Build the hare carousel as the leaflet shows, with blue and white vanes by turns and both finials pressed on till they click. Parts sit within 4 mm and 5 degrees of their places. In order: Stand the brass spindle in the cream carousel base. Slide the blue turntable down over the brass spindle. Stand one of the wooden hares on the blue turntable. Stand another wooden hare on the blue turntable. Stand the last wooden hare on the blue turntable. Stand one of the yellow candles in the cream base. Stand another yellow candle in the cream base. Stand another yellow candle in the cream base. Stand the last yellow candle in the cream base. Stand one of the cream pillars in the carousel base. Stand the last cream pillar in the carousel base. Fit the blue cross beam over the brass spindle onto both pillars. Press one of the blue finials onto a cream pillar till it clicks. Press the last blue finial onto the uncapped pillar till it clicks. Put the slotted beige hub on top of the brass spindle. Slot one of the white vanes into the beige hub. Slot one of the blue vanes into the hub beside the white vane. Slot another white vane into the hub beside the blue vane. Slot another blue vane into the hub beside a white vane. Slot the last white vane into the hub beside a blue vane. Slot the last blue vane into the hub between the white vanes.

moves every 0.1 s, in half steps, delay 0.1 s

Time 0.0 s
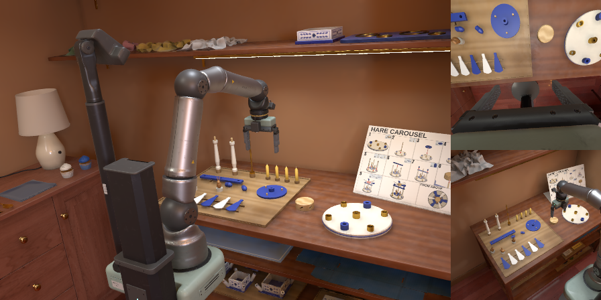C518 R519629634500600500585500447110e466548564

hold
R499504507501500499500
R498508517504500498500
R497516535508498497500
R496526557511496494500
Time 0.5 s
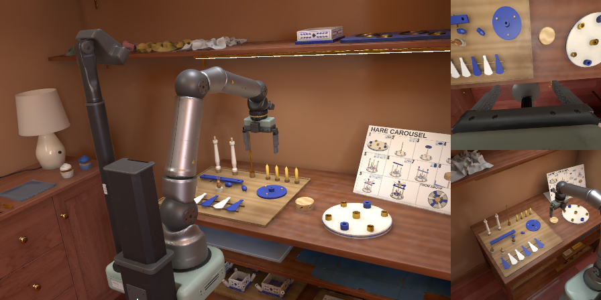C518 R519630638501600503585501448110e467549565

R494536579515496492500
R492544594520496491460
R491546601521496489460
R489546602521494489460
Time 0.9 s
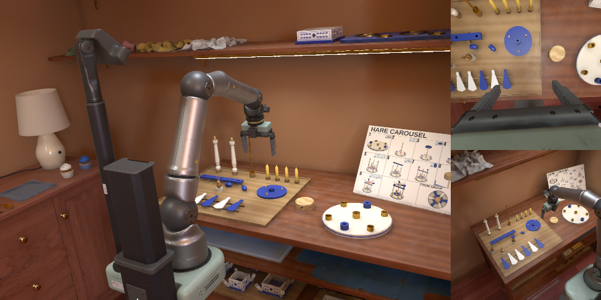C518 R517640658508598516587501450110e471552574

R491546601521494489500
R491544601522496488500
R489544602522496488500
R491544604522494488460
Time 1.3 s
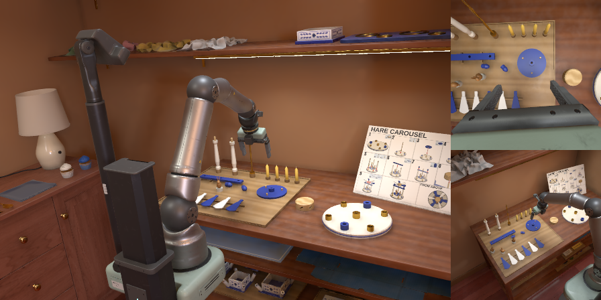C518 R515649680515594531589502454072e473558586

R492546602524494489464
R491544601524496489500
R491544601521496489500
R489544602521494489500
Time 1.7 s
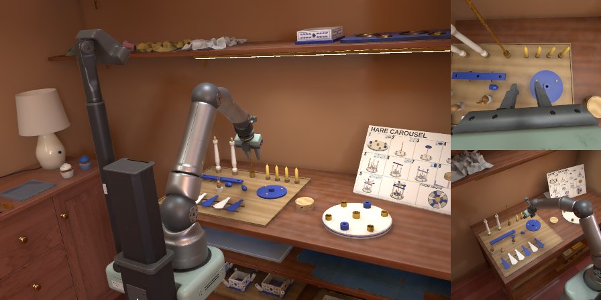C518 R513659702520586546591502458036e474567599

R492544602522494488500
R492542599522496488500
R492538591521496489500
R493532578517496491500
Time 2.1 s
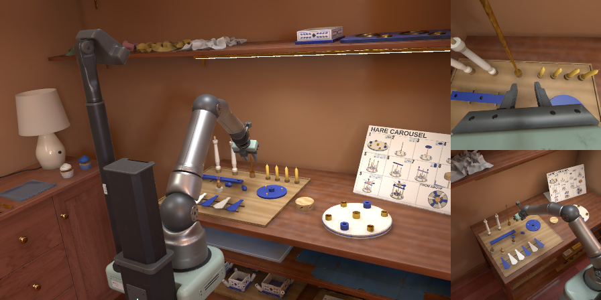C518 R511669724524577560592501461036e472580613

R495524558514498494500
R497516538510498495500
R499508521506498497500
R500504511
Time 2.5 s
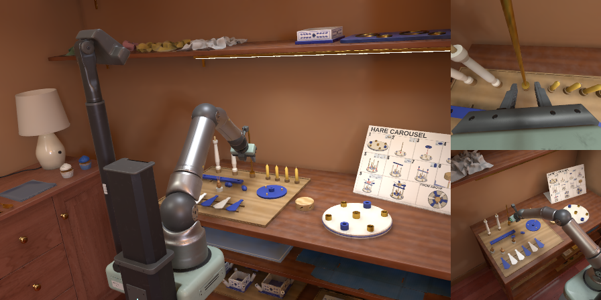C518 R510673733526571565593500463036e471587619

R500502503501500499500
R500500500
hold
hold
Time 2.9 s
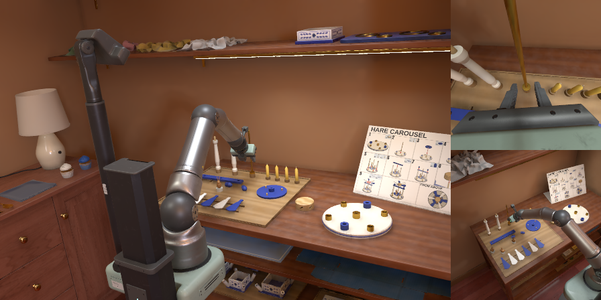C518 R510673734526571566593500463036e470588620

hold
R502508507
R503518514
R506528522
R509532525
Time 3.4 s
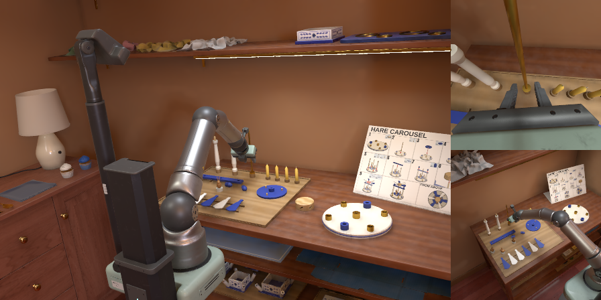C518 R511676736526571565593500463036e471592622

R509530525
R509524522
R506516514
R503508506
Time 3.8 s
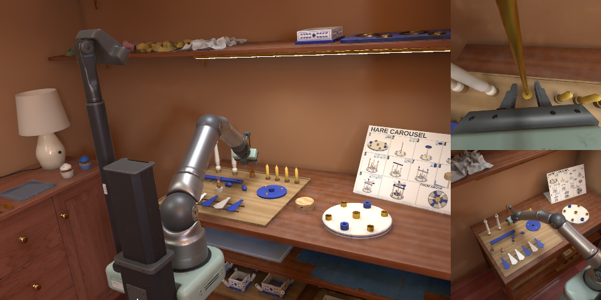C518 R512682741526571565593500463036e473599626

hold
R500500500
R500500500500500500464
hold
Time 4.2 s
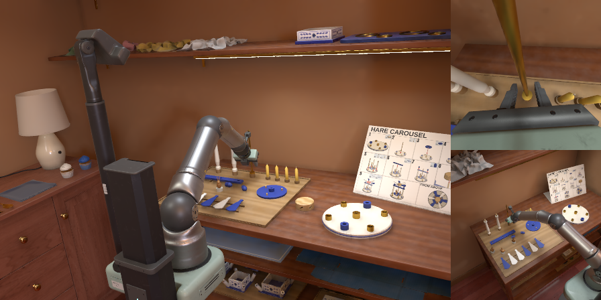C518 R512682741526571566593500463022e473600626

hold
hold
hold
hold
R500490500
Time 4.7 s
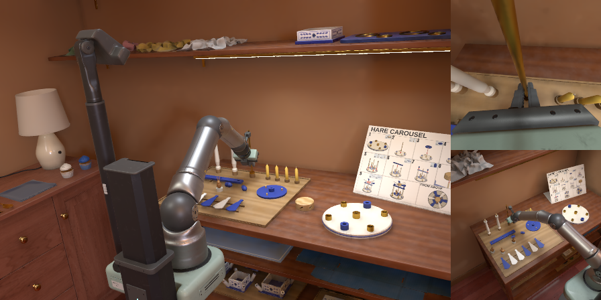C518 R512682741526571566593500463008e473600626

R501478499
R501468496
R501466487
R503472465499502501500
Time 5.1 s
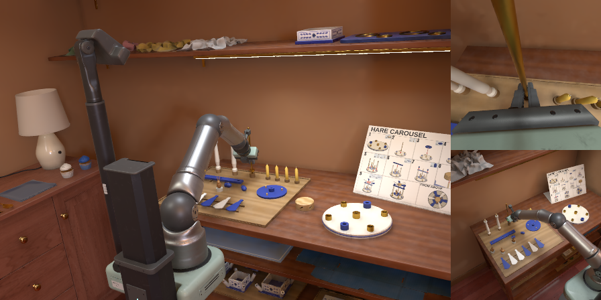C518 R513677741526571566593500463008e473596624

R504478443499502501500
R509482420494502503500
R514482403490502505500
R522484395485502508500
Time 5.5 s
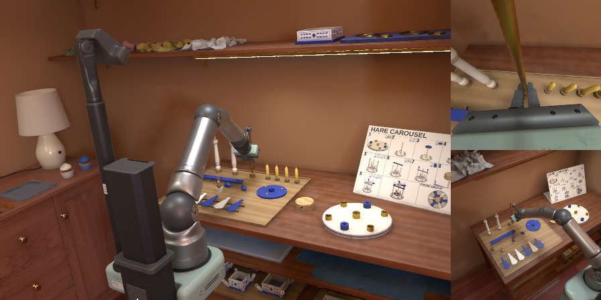C518 R514673726526573563592500461008e474581614

R528488394482502510500
R538490395479502511500
R545492400478502512500
R554498405478502512500
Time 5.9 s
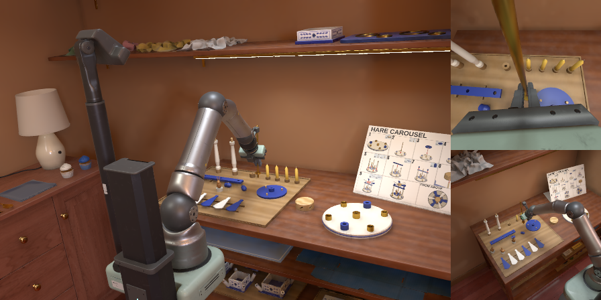C518 R521670703522582553592501460008e482572600

R561500406478502512500
R565502410479502511500
R569502414482502508500
R572502417486502506500
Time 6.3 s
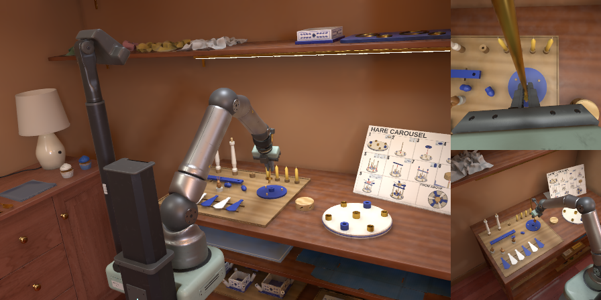C518 R534670683516591538591502458008e492570590

R574500418492502503500
R574500418497502500500
R572500420501504499500
R571500421507504496500
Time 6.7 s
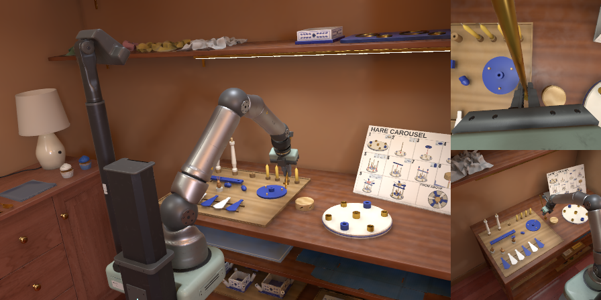C518 R550670665515593534590502456008e499568580

R575500423511502491500
R575500423515504490500
R574498424518504490500
R574496424521504489500
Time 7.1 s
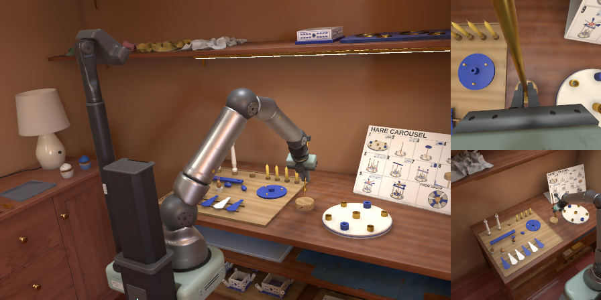C518 R567671648522588542589500454008e506568565

R575498423522504488500
R575498423521504489500
R574496424519504488500
R574498424518504490500
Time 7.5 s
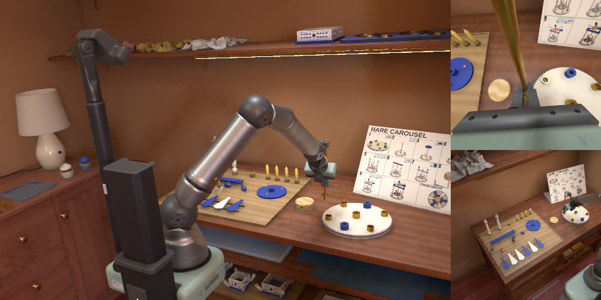C518 R583670631530579554587500451008e515572544

R571498424515504492500
R563498433510502495500
R551500446506502497500
R536502462
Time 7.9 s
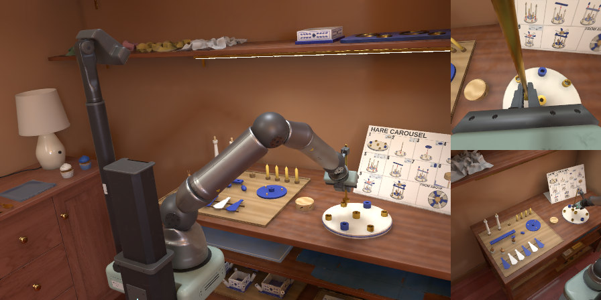C518 R598670616535572560586500449008e521581527

R522500474501502499500
R511498488
R505500494
hold
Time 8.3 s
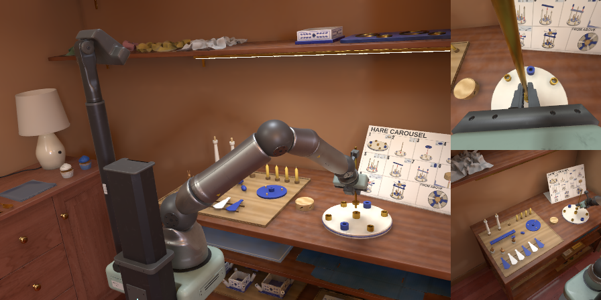C518 R602670611537571561586500448008e522583525

hold
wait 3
R500508500
R499516501
R499520501501500499500
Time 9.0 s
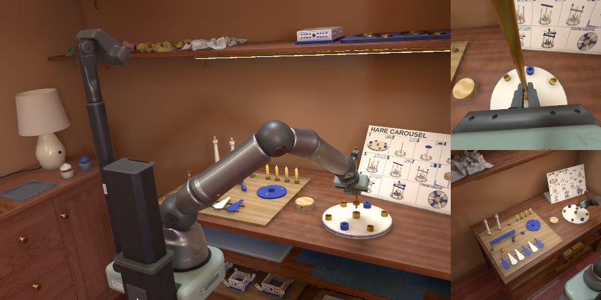C518 R602671611537571561586500448008e522584525

R500520500
R501516499
R500514500
R499514501
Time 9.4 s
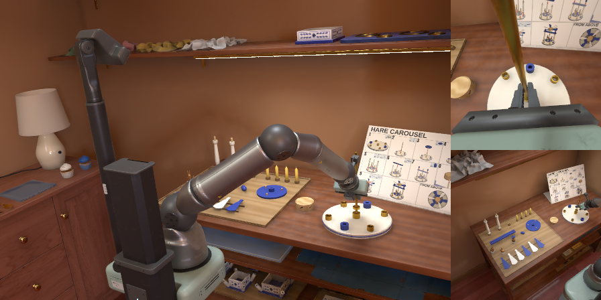C518 R602675611537570561586500448008e524586524

R500514500
R500512500
R500510500
R500508500
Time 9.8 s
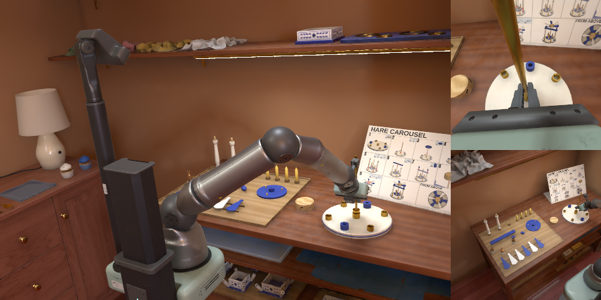C518 R602678611537570561586500448008e525588524

hold
hold
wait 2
R500500500500500500521
hold
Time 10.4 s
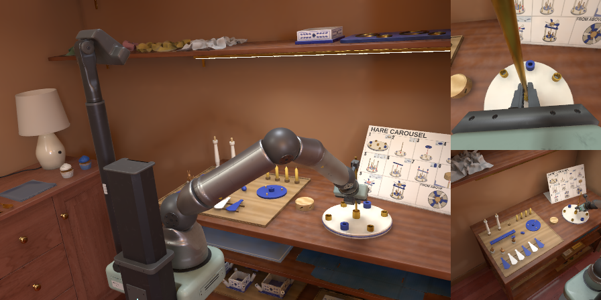C518 R602679611537570561586500448009e525588524

hold
hold
R497502494
R491502486
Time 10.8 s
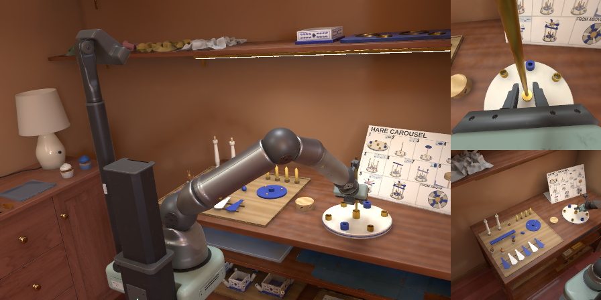C518 R602679611537570561586500448029e525588523

R484500474
R470498461
R464500466500502500517
R459502491500506500500
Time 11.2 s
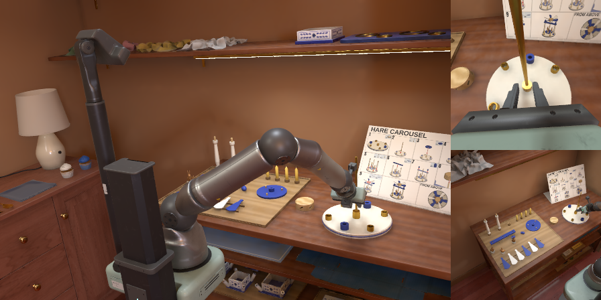C518 R596679604538570561585500448045e521585517

R453504524499510504500
R444506551496512507500
R439508568493514513500
R433510574488514519500
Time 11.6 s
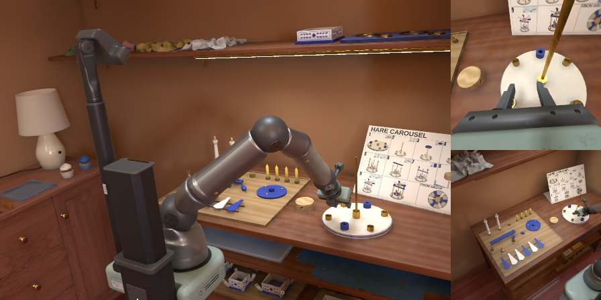C518 R584680613539574556580503440046e518576531

R430508574484512523500
R429506576482512527500
R429508573481512526500
R429506573481512523500
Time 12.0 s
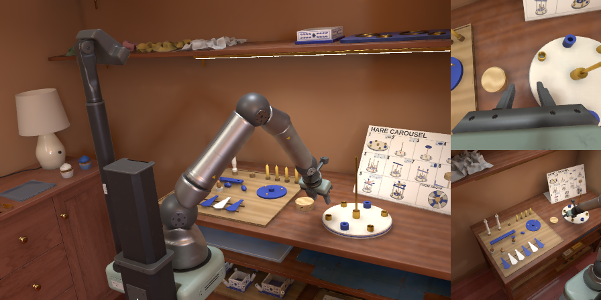C518 R569683630528586542573510432046e507567561

R429504576484514518500
R430506577486516509500
R433506577492516500500
R436506577497516492500
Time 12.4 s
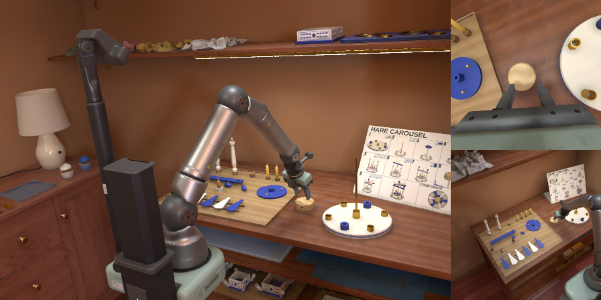C518 R554684646525592531564508423046e492566584

R442506574500518486500
R446502570502518480500e399512584
R450502565506518476500e389520580
R451502564508520474500e377532582
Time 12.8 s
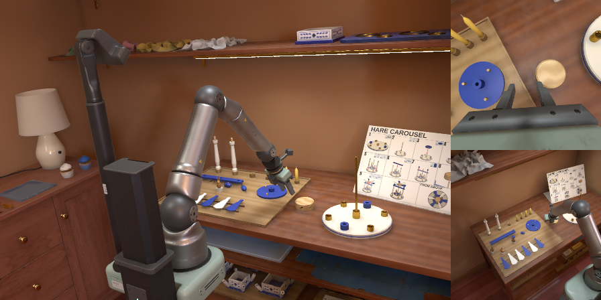C518 R542684661542587528553502415046e471569603

R451502564510520474500
R448500567510520474500
R444500571509520476500
R447500568508518480500
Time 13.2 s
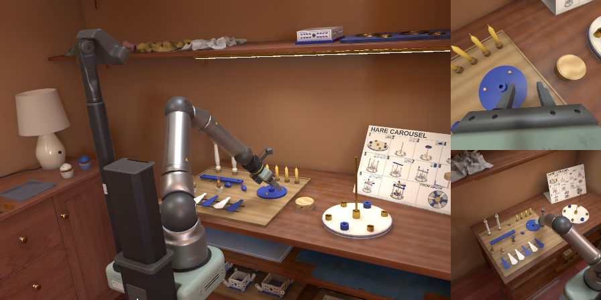C518 R531684676561575526540500408046e440582619

R457500555505516489500
R467502538503510494500
R478504523500506497500
R489502512
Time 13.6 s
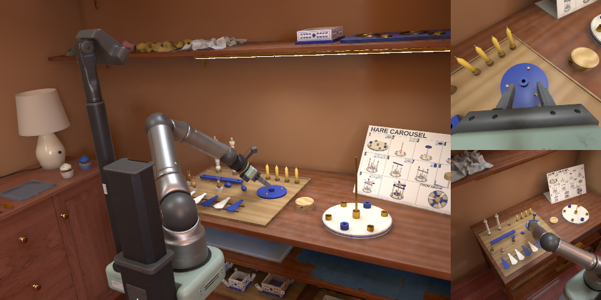C518 R524684685567571522532500405046e426593624

R496502507
hold
hold
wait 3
R507508501
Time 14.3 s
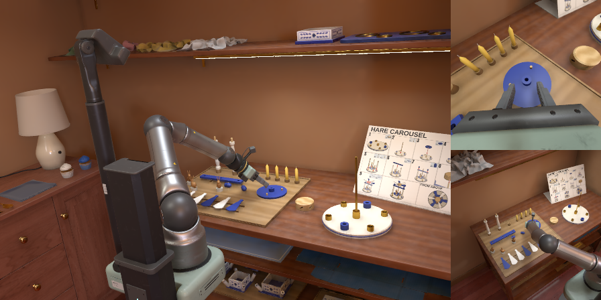C518 R523685686567571522531500405046e425594624

R514516502
R523526505
R527530506
R527528506
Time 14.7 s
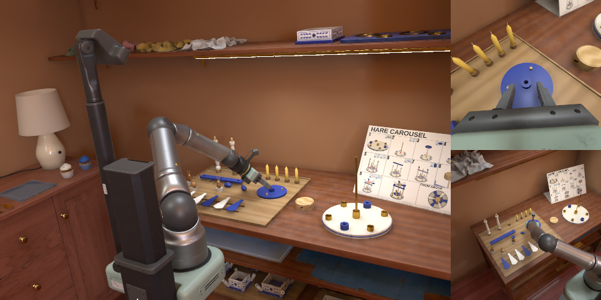C518 R528690687567571522531500405046e429598627

R524522506503500500500
R514516505
R506508503500500500500
hold
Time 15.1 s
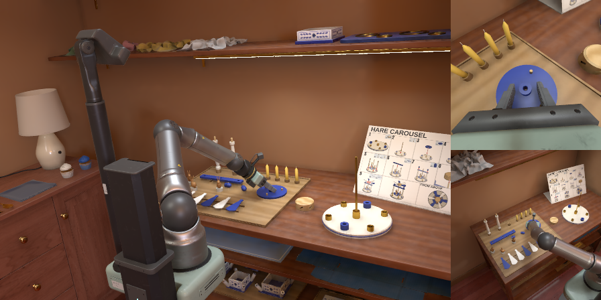C518 R531693688567571523531501405046e433601629

hold
R500500500500500500460
R500500500500500500460
R500500500500500500460
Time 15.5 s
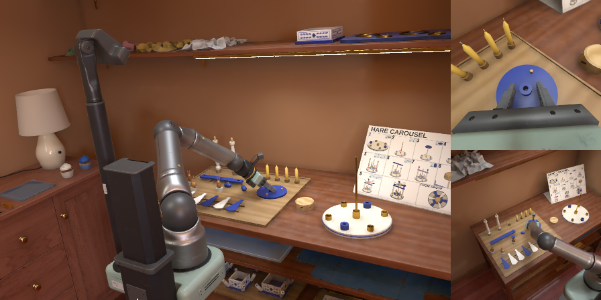C518 R531693688567571523531500405025e433601629

R500500500500500500490
R500500500500500500490
R500500500500500500490
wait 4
R500490500
R501476499
R504454487
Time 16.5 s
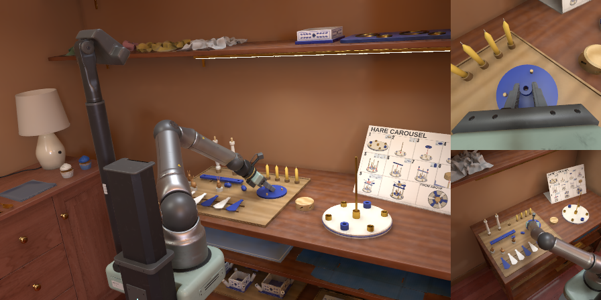C518 R531692688567571523531500405025e433599628

R508436477500496500500
R513422466500494500500
R520414455500492500500
R527412448500492500500
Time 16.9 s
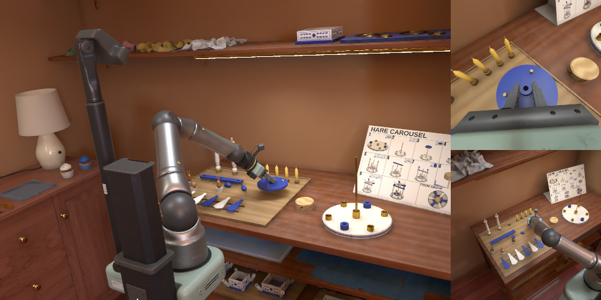C518 R533677682566571525535500406025e435584619

R534414447500492500500
R542422443500492500500
R549428439500492500500
R555436439500492500500
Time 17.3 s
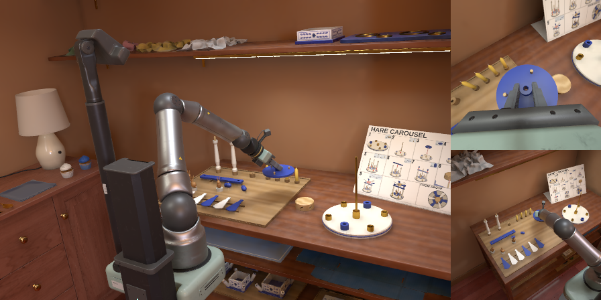C518 R541659670565571529541501409025e444567605

R559442437500492500500
R564448434500492500500
R567450434500492500500
R567454434500492500500
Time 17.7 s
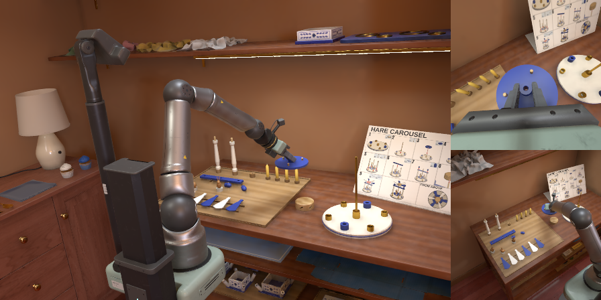C518 R555647656563570533546501411025e458556589

R567454434500492500500
R566454436500492500500
R564454437500492500500
R566454436500492500500e542490438
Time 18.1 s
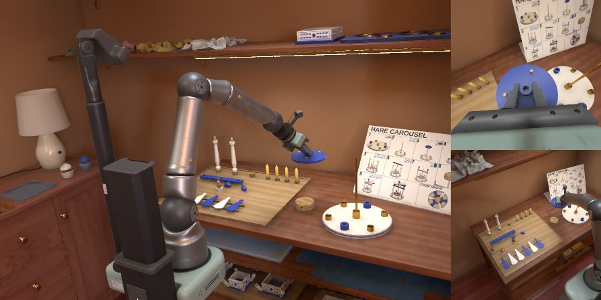C518 R569637641561571537552500414025e470551572

R569452433500492500500e536494444
R569454433500492500500e537498449
R570454431500492500500
R567454434500492500500
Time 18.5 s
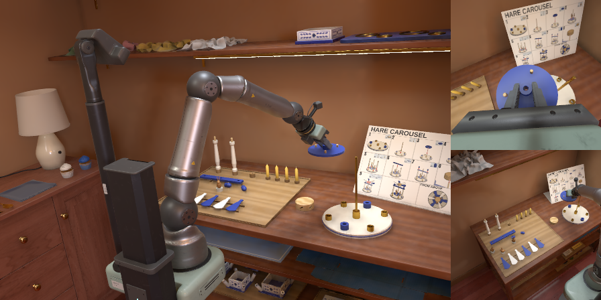C518 R584626627558571540557500418025e478551561

R566456436501492499500
R559460443501492499500
R549468453500494500500
R534476466
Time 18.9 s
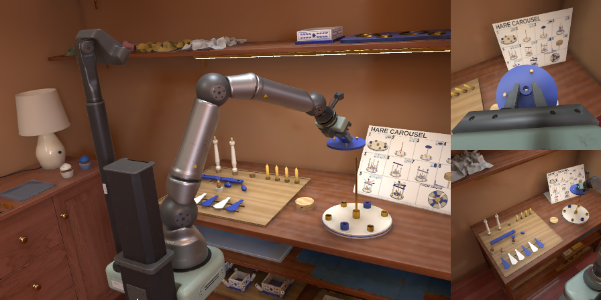C518 R598617614556570544562501421025e485552555

R522486477500498500500
R511492488
R506496497
hold
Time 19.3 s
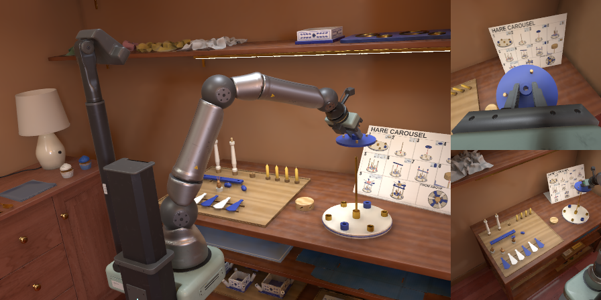C518 R602614610555571545563501422025e487553553

R501500499
hold
hold
hold
R500510500
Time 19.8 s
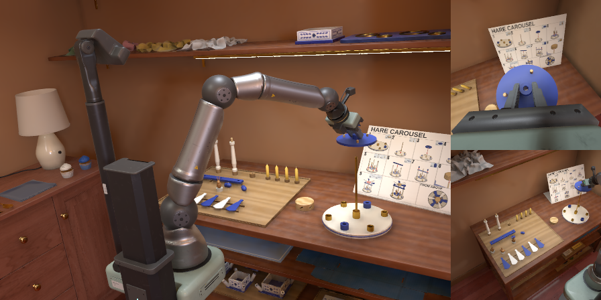C518 R602614609555571545563501422025e487553553

R500522500
R500536500
R500546500
R500550500500498500500
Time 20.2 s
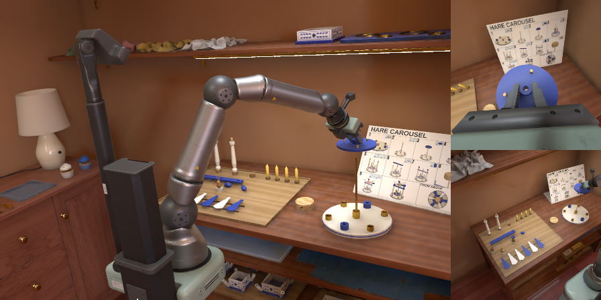C518 R602622609555571545563501422025e489554553

R500546500
R500532500
R500522500
R499518499
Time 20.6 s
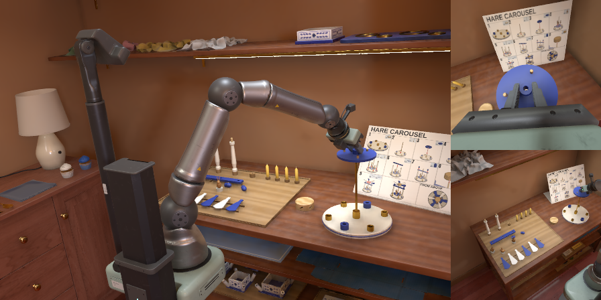C518 R602629610555571545564500423025e491555553

R499520499
R500532500
R500546500
R500558500
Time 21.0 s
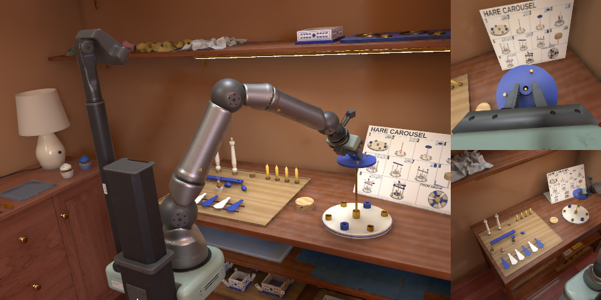C518 R602637610554571545564501423025e494557552

R500564500
R500568500
R500568500
R500568500
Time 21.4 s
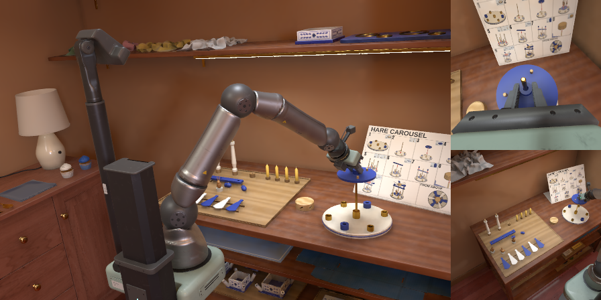C518 R602651609554571545564501423025e502561549

R500568500
R500568500
R500568500
R500568500
